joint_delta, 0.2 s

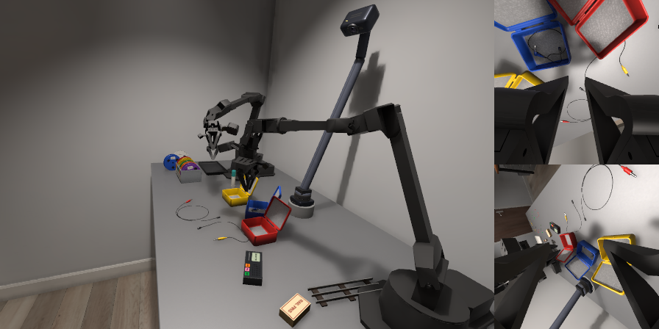R joints 27 -19 128 51 51 -165, 298 -209 199, 12 74 -67, -19 -64 -74, 66. L joints 68 25 73 0 78 23, 242 13 133, 3 -7 -100, 71 71 -3, 20. Camera 532 647 408, -39 -88 -27, -92 39 7

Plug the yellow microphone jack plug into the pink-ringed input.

L491487520471494306503
